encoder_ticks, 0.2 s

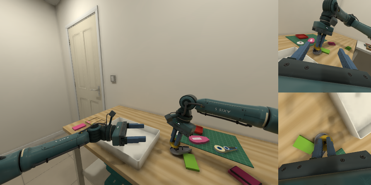R joints 112 52 -104 97 -72 82 -75, 493 -234 68, 9 18 -98, 88 45 17, 13. L joints 81 30 -86 86 -6 40 -91, 490 -74 135, -10 -99 1, -99 10 1, 85. Torso joints 265. Base. Camera 122 -12 389, 97 -13 -19, -13 -99 0
3325,2642,867,3146,1229,2975,1191,13,2972,2394,1072,3028,1981,2506,1009,85,265,0,0,2048

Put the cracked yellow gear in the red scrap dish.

3338,2640,877,3135,1239,2994,1198,10,2972,2395,1072,3029,1981,2506,1008,85,265,0,0,2048
